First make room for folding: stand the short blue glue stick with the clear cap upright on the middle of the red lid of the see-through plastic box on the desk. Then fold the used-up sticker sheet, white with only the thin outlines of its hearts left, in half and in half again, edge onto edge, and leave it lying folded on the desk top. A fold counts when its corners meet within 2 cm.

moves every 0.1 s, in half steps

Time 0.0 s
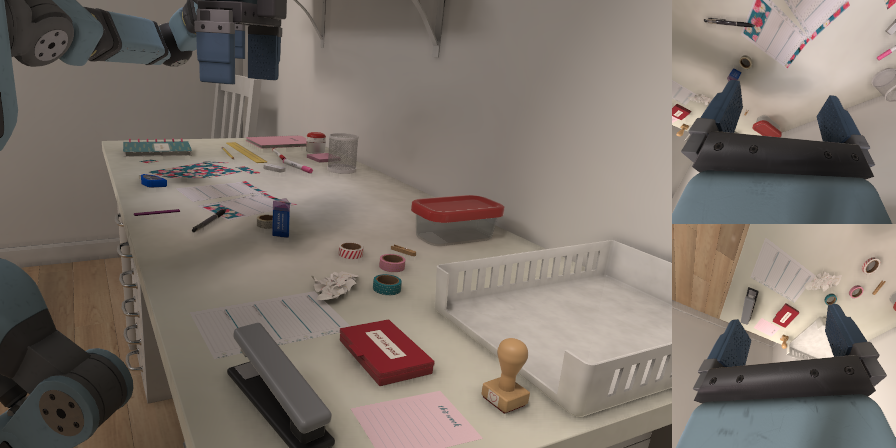C518 R477509414500600500535500594094e417482337 L461507537500600500535500594094e403504606

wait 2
L500502500
L503504500
L503506500499498502500
L503508500
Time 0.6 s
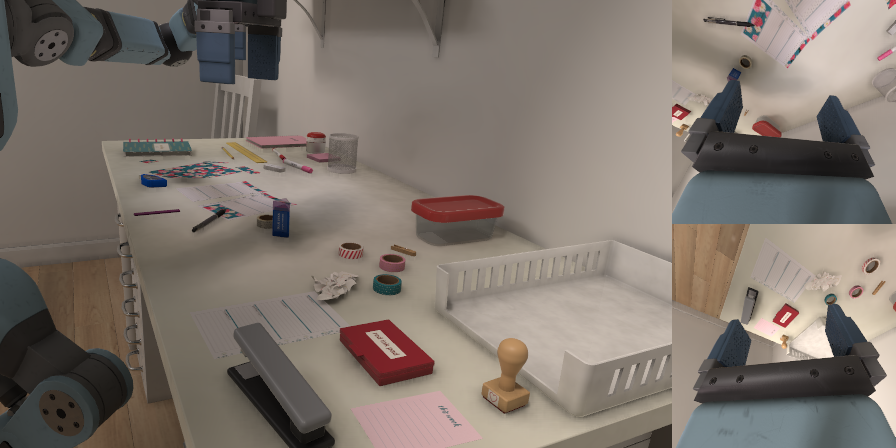C518 R477509414500600500535500594094e417482337 L461508537500600500535500594094e403504606

L504512498497496500500e502510497
L507514497497496500500e500512500
L507514497497496500500e500514500
L508518496496496502500e505516496
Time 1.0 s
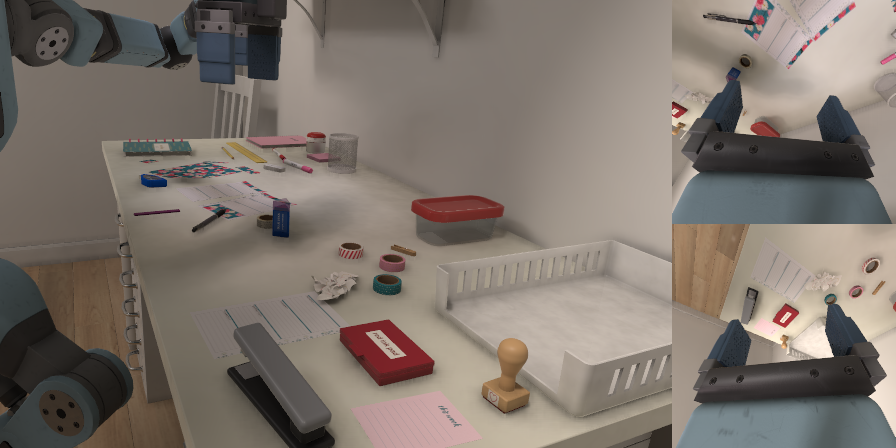C518 R477509414500600500535500594094e417482337 L462511536499600498532502595094e404507606

L509520494496496502500e505516496
L510522493496496502500e505514496
L510524490494494501500e501518498
L510526490494494501500e502518497
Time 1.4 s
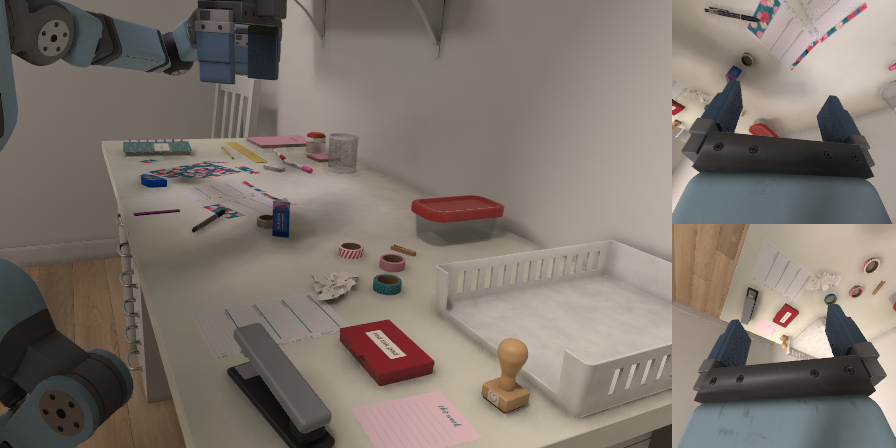C518 R477509414500600500535500594094e417482337 L464516534498600494528506596094e405510605

L511528488496496502500e510518493
L513530485496496502500e514520490
L514530480496496502500e513520492
L513532478496496502500e514520490
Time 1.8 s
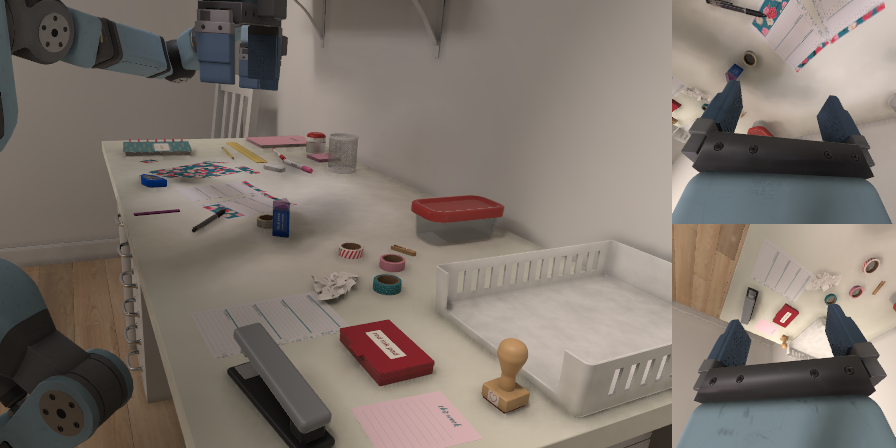C518 R477509414500600500535500594094e417482337 L467522531496600491525510596094e407514604

L515532476493496503500e515522489
L515534472493496503500e519522487
L515534469496498502500e522520486
L514532466497498500500e522520486
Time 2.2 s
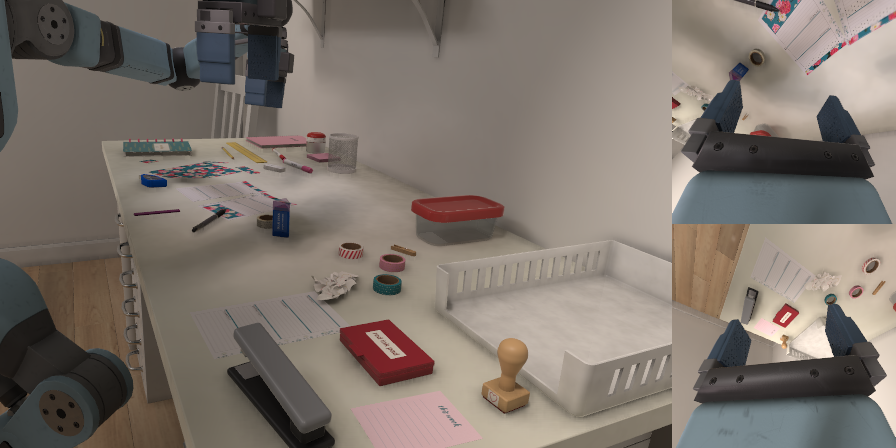C518 R477509414500600500535500594094e417482337 L471530525494599487522514597094e411519601

L514530463496498502500e527516482
L515530462e529512484
L513530460e531510480
L513528458e530508482
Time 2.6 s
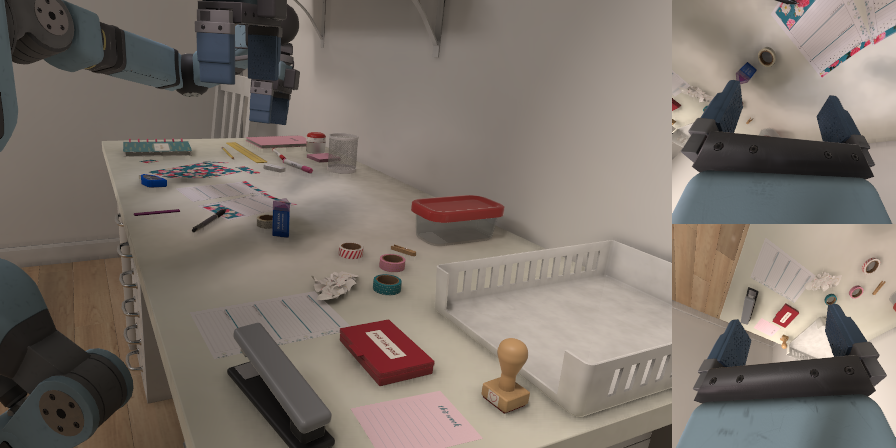C518 R477509414500600500535500594094e417482337 L474537516493599486521515597094e417522597

L513526458499502502500e530506482
L510526458e531502480
L510524458500502500500e530500482
L510522461501502498500e531496480
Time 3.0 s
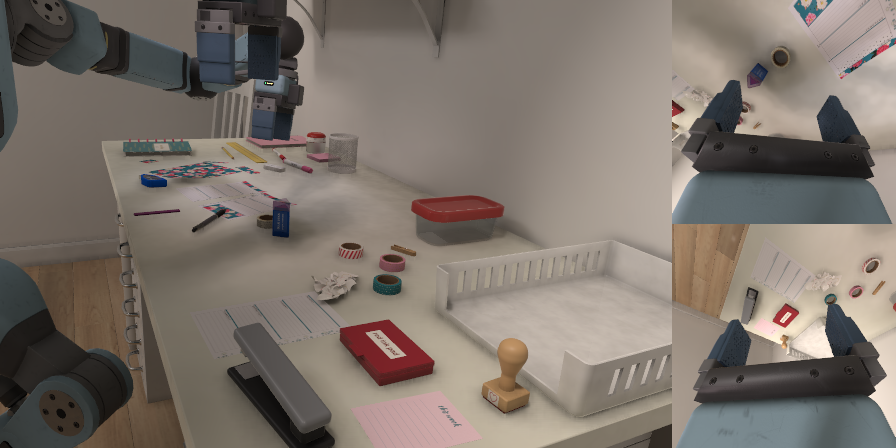C518 R477509414500600500535500594094e417482337 L476543507492599486522515596094e425523593

L510520461502502497500e531492480
L509518463504502498500e530492482
L507516466504502498500e530488482
L507516469504502498500e529482484
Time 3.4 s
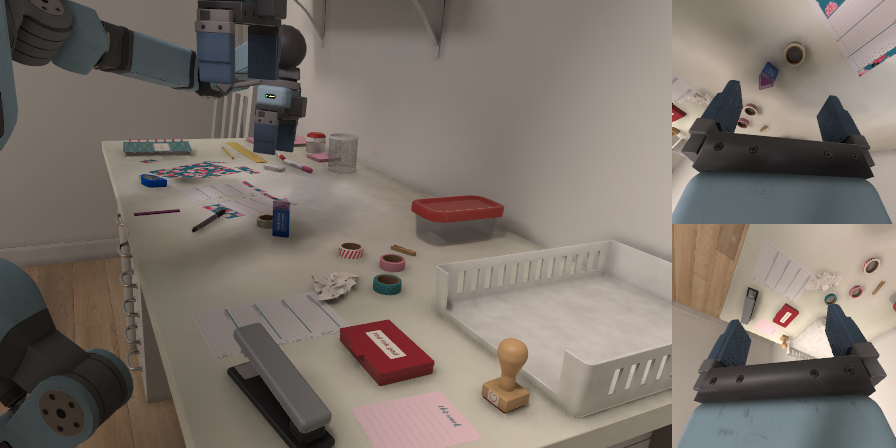C518 R477509414500600500535500594094e417482337 L478547499493599489524512596094e432521588

L506514470504502498500e526484484
L507514473505502496500e524486483
L506512477505502496500e522484486
L505510482505502496500e520480489
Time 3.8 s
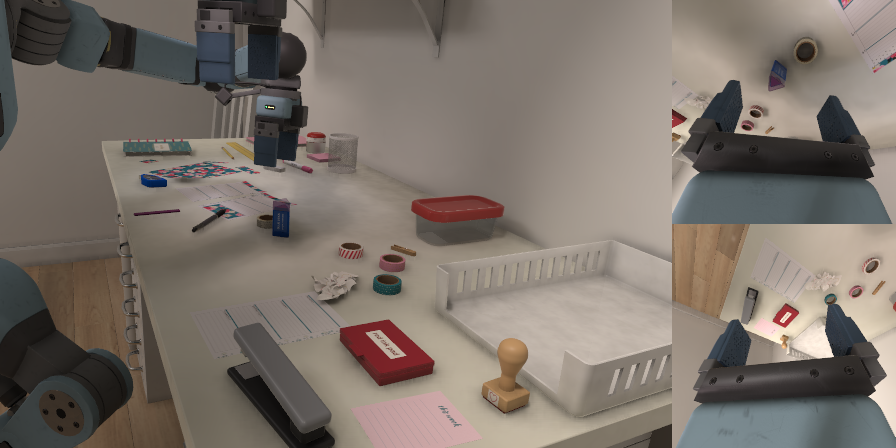C518 R477509414500600500535500594094e417482337 L480550493495600493526508596094e437517584

L506510485505502496500e518482488
L505508486504500498500e515484489
L505508489504500498500e514484490
L506506492505502496500e512484494
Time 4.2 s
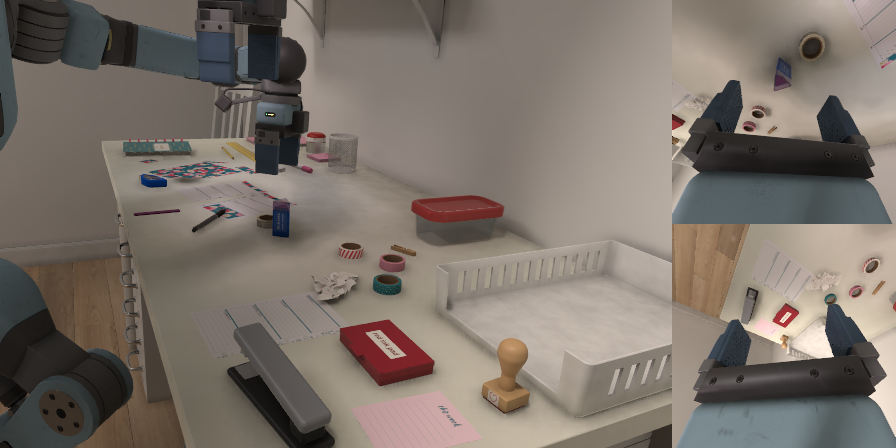C518 R477509414500600500535500594094e417482337 L481552489498600497526504596094e441513582

L506504492e511488491
L503504492502500497500e508486496
L501504496e506490495
L502502497503500500500e505496496
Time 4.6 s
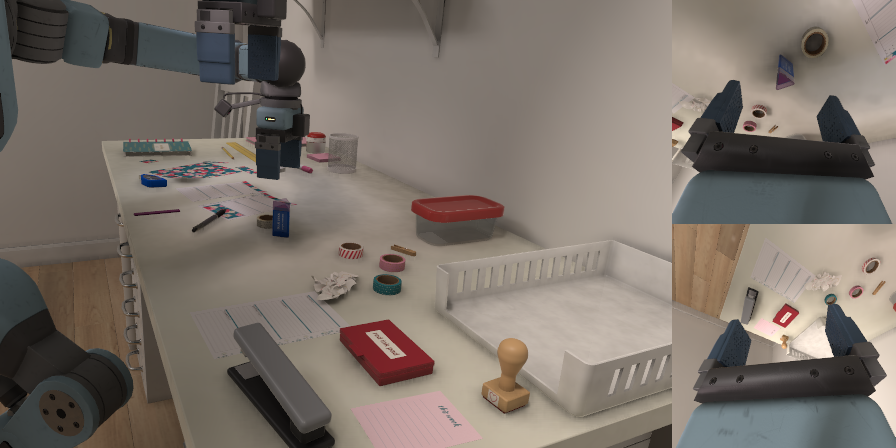C518 R477509414500600500535500594094e417482337 L482553488500600499527501596094e443511581

Le504494498
hold
hold
hold
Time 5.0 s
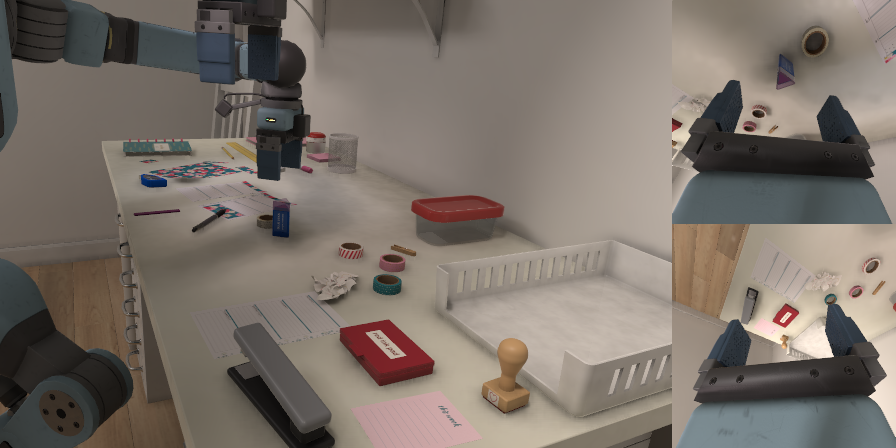C518 R477509414500600500535500594094e417482337 L482553488500600500527500596094e444510580

L504534501500496500477
L509564501501492498463
L510570502500492500500
L508562503500494500482
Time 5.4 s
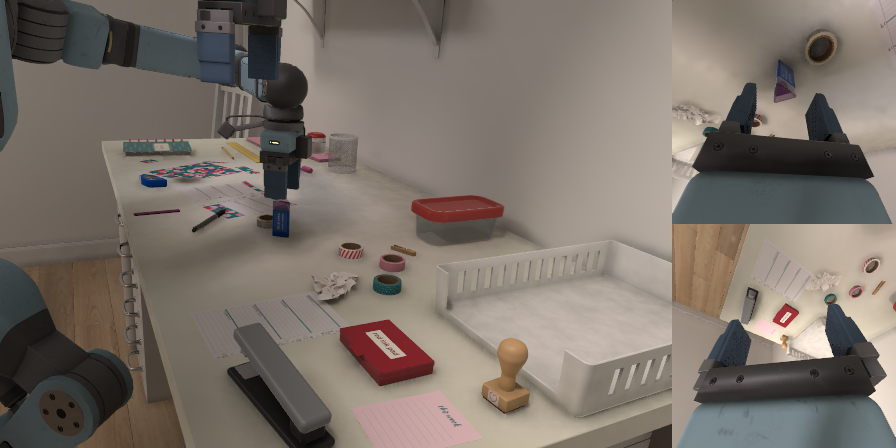C518 R477509414500600500535500594094e417482337 L484564488500600500523500597057e444513580

L502552501
L500544500500498500497
L500542500
L502540501
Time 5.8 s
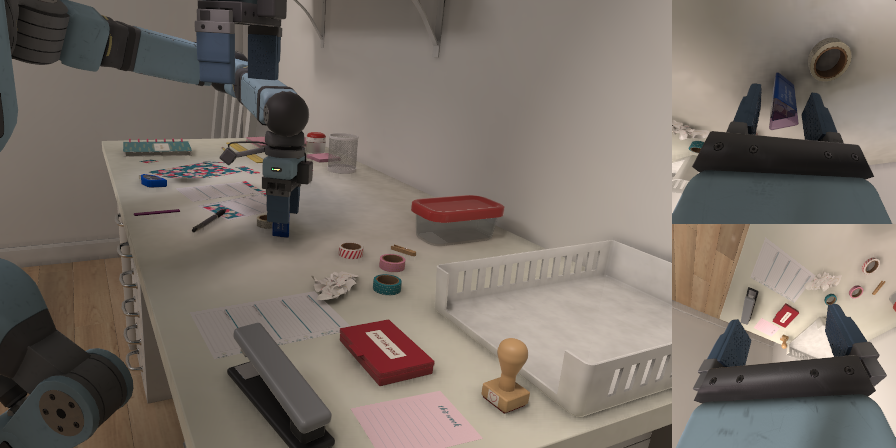C518 R477509414500600500535500594094e417482337 L484575488500600500521500598052e443517579

L500524500
hold
hold
L500500500500500500466
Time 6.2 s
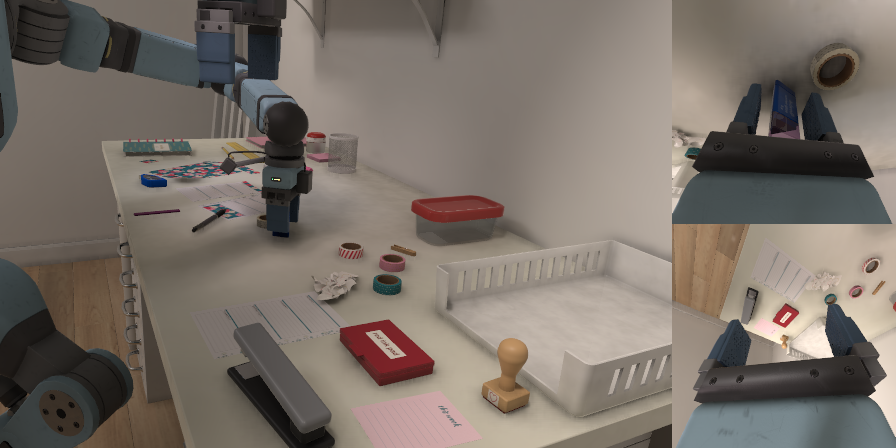C518 R477509414500600500535500594094e417482337 L484578488500600500521500598052e443518579

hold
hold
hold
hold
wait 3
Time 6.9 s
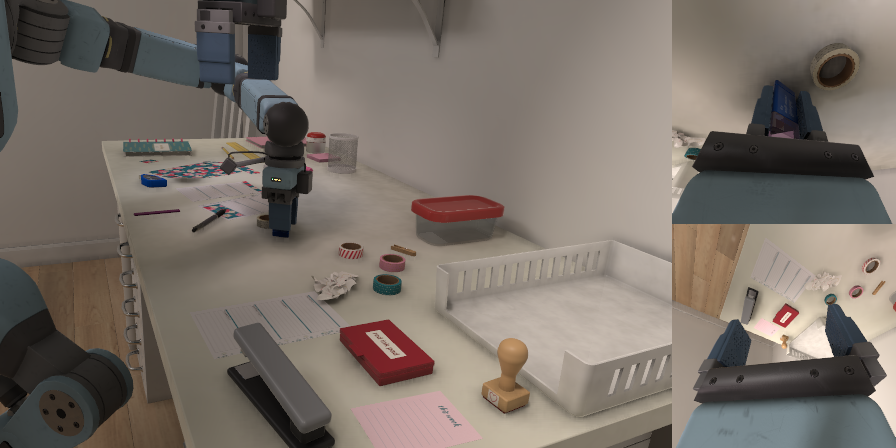C518 R477509414500600500535500594094e417482337 L484578488500600500521500598028e443518579

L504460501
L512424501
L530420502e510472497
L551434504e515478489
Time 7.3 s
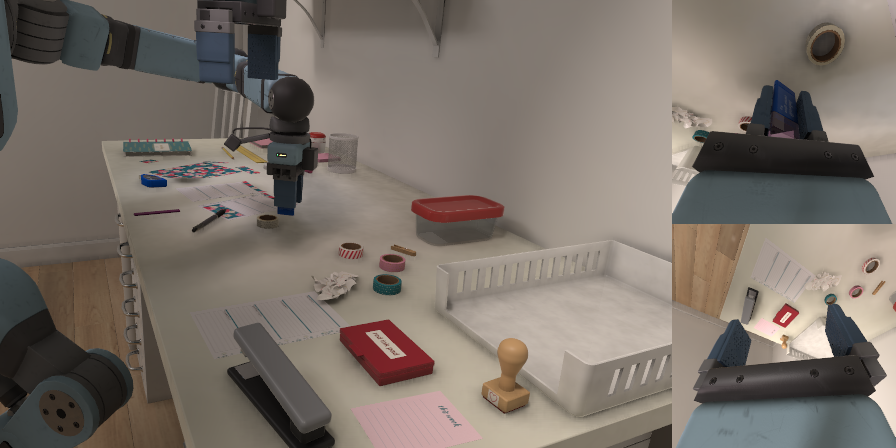C518 R477509414500600500535500594094e417482337 L487565489500600500521500598028e444514579

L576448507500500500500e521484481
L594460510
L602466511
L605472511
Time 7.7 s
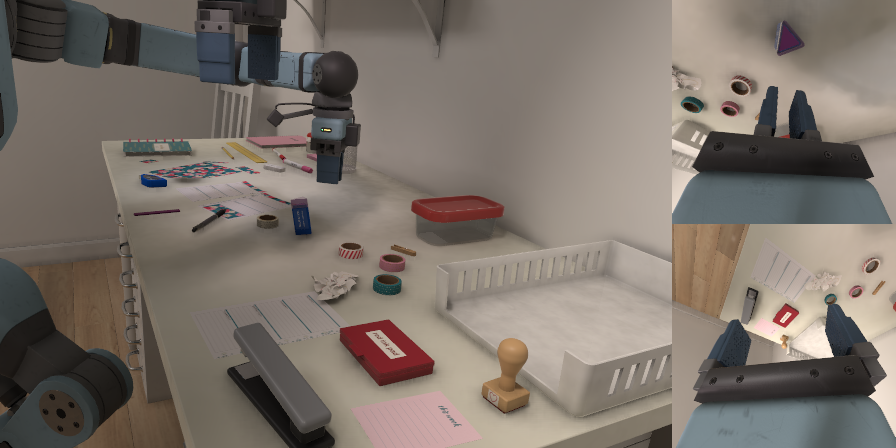C518 R477509414500600500535500594094e417482337 L507555491499600500521500598018e450512573

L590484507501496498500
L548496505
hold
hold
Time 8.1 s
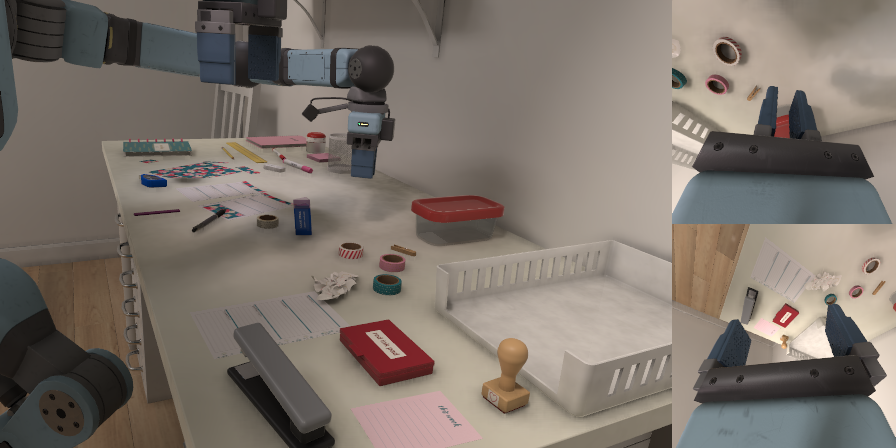C518 R477509414500600500535500594094e417482337 L519553492500600500519500598018e454512567

hold
L496500499500500500521
L466502500
L434504500500500500540
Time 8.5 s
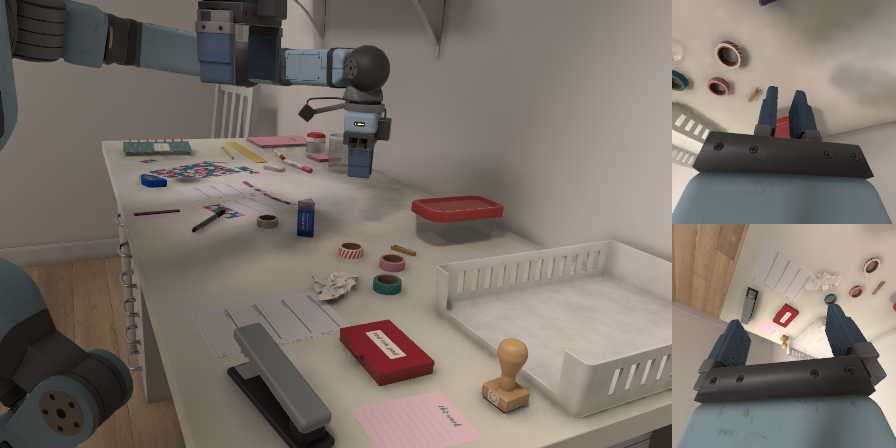C518 R477509414500600500535500594094e417482337 L516554492500600500519500598019e453512569

L421504501500502500540
L421504501500502500539
L421504501
L426504501
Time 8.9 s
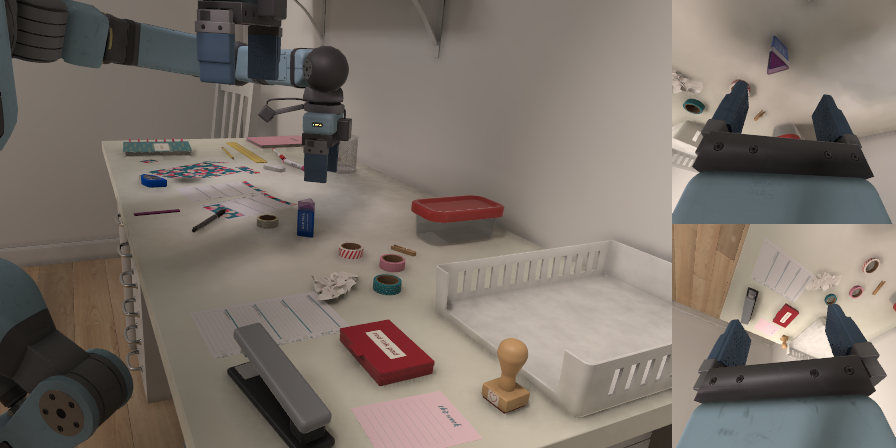C518 R477509414500600500535500594094e417482337 L498555492500600501520499598080e446512577

L454502499
hold
L500500500499500502500
hold
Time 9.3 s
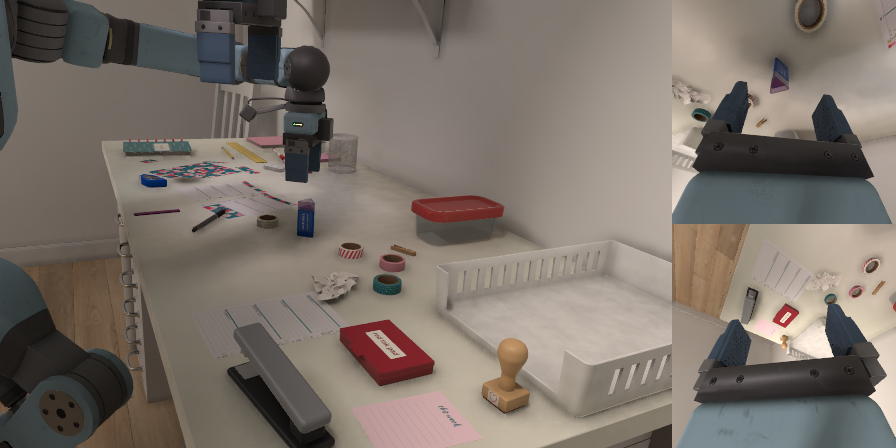C518 R477509414500600500535500594094e417482337 L492555492500600500520500598080e444512579

L500504500500502500485
L506530495
L511558491500502500477e508512489
L511564491
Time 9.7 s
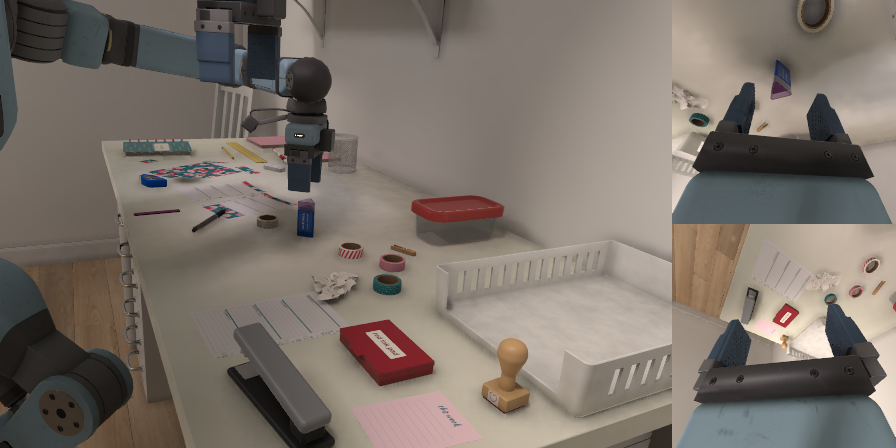C518 R477509414500600500535500594094e417482337 L493561491500600500522500598057e445513578

L507556493500502500497
L502548497
L502542501
L500540500
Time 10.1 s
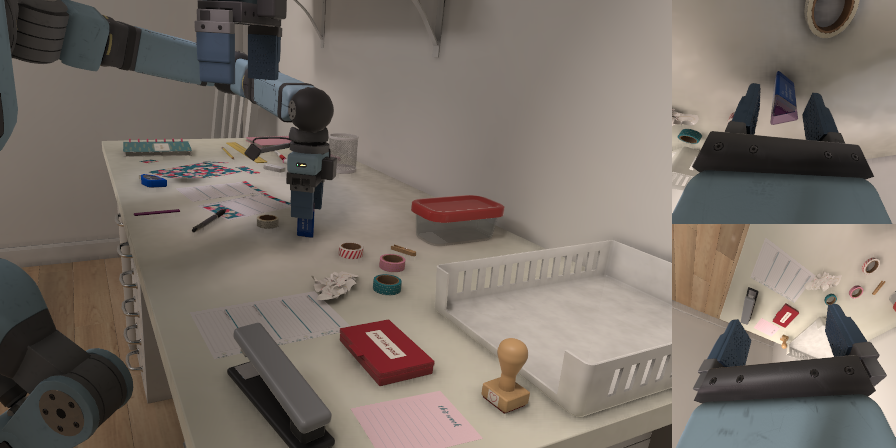C518 R477509414500600500535500594094e417482337 L494572490500600500523500597054e446517576

L501536498
L500522500
L500508500500500500497
L500500500
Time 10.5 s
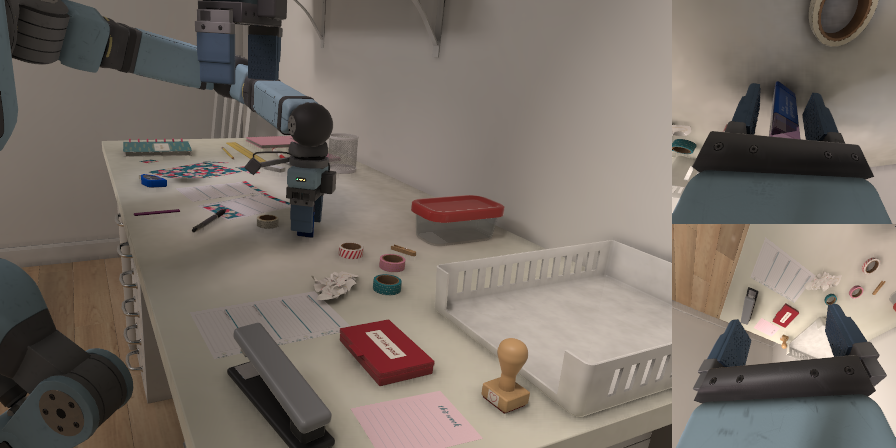C518 R477509414500600500535500594094e417482337 L494578490500600500523500597054e446519576

hold
L500500500500500500467
hold
hold
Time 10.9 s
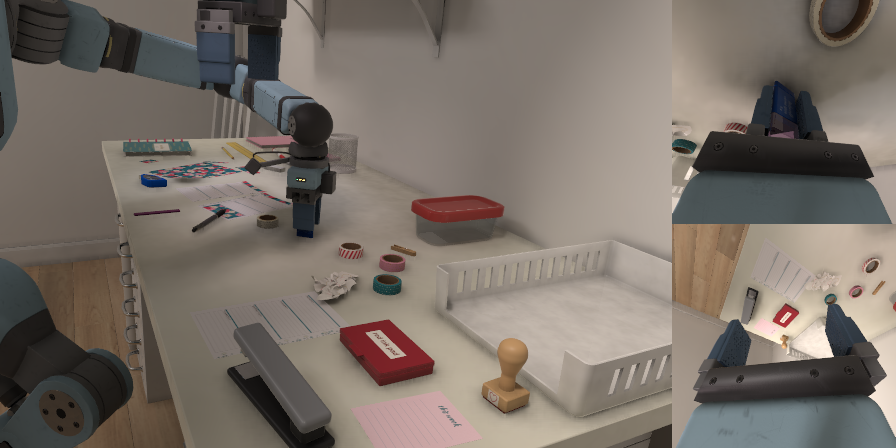C518 R477509414500600500535500594094e417482337 L494578490500600500523500597028e446519576

hold
hold
L502464501
L509432501
L523426502
